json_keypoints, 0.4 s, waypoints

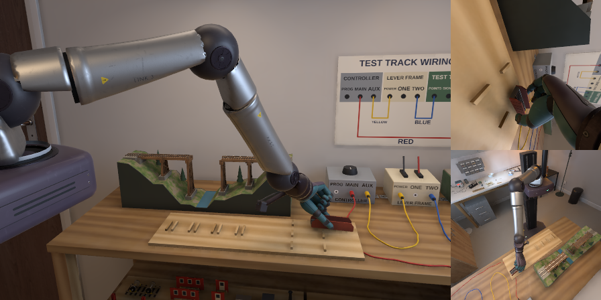R 636 -413 35, 19 -63 -76, 96 29 0, 32, tips 15 14 125, 15 79 126, 6 43 74, -10 40 66, -21 39 60. Base. Camera -330 -554 506, 88 40 -27, 40 -91 -3
{"arm": {"points": [614.0, -337.9, 126.2, 611.3, -420.4, 35.2, 661.3, -405.5, 35.2], "thumb": [14.8, 14.0, 124.6], "index": [14.8, 79.2, 125.7], "middle": [5.7, 43.3, 74.0], "ring": [-9.8, 40.4, 66.1], "little": [-21.1, 38.8, 59.7]}, "base": [0.0, 0.0, 0.000]}

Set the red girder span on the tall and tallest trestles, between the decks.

{"arm": {"points": [614.4, -336.8, 126.3, 614.0, -418.6, 35.3, 659.3, -405.1, 35.3], "thumb": [14.8, 19.0, 124.6], "index": [14.8, 74.2, 125.7], "middle": [5.7, 43.7, 73.5], "ring": [-9.9, 40.5, 65.9], "little": [-20.8, 38.7, 59.8]}, "base": [-0.2, -0.2, 0.000]}
